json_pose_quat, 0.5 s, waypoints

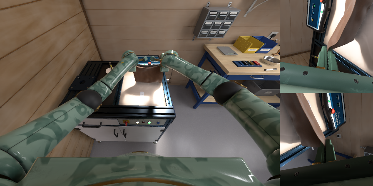R 697 -158 1115, 74 0 -67, 67 -1 74, 2. L 701 51 1110, 73 0 -68, -68 1 -73, 2. Base. Head 0 51. Camera 100 0 1530, 62 0 -78, 0 -100 0
{"right": {"position": [0.697, -0.158, 1.115], "rotation": [0.287, 0.651, 0.642, 0.287], "gripper": 0.002}, "left": {"position": [0.701, 0.051, 1.110], "rotation": [0.284, -0.643, 0.653, -0.282], "gripper": 0.002}, "base": [0.000, 0.000, 0.000], "head": [0.000, 0.899]}

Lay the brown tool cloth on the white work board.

{"right": {"position": [0.551, -0.156, 0.974], "rotation": [0.212, 0.679, 0.669, 0.215], "gripper": 0.001}, "left": {"position": [0.555, 0.053, 0.971], "rotation": [0.212, -0.670, 0.680, -0.210], "gripper": 0.000}}
